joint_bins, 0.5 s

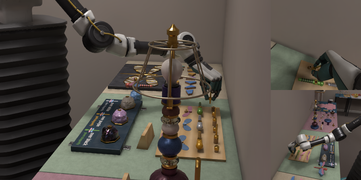R joints 24 27 57 -5 -59 55, 499 -559 64, 0 -1 -100, 51 -86 0, 1, tips 15 36 124, 16 59 125, 6 44 64, -10 41 56, -22 41 51. Torso joints 418. Base. Camera -507 -1513 526, 55 78 -30, 82 -57 0

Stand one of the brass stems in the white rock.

55 133 241 130 77 158 0 128 128 128 128 128 128 128 128 128 128 128 128 128 128 128 128 128 128 128
